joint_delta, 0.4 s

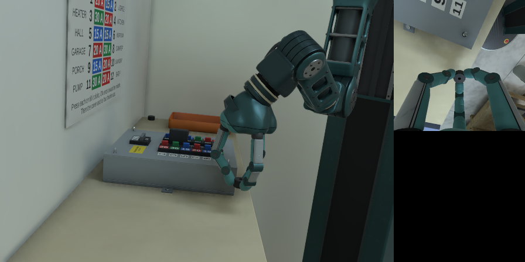R joints -18 2 114 -37 -96 -123, 408 39 59, 1 0 -100, -65 76 0, 19, tips 0 -17 152, 16 9 152, -15 9 152. Torso joints 763. Base. Camera 901 513 300, -61 -76 -23, -79 60 10

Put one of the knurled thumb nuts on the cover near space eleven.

R564503657572447283485t500513494i484491491m515491492
